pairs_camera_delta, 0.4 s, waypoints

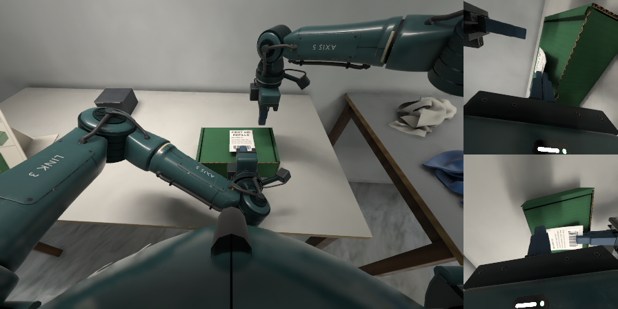R 93 -104 540, 0 65 76, 0 76 -65, 0. L 33 -11 510, -1 -56 83, 0 83 56, 0. Base. Head 0 49. Camera 471, 0 -66 -75

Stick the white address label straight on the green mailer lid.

R: position x=+1 y=+0 z=-1 rotation rx=+0.0 ry=-0.2 rz=-0.1 | L: position x=+0 y=+5 z=+3 rotation rx=-0.1 ry=+0.1 rz=+0.0 grip=+1 | base forward=+0 left=+0 turn_left=+0.0 | head pan=-0.2 tilt=-0.5
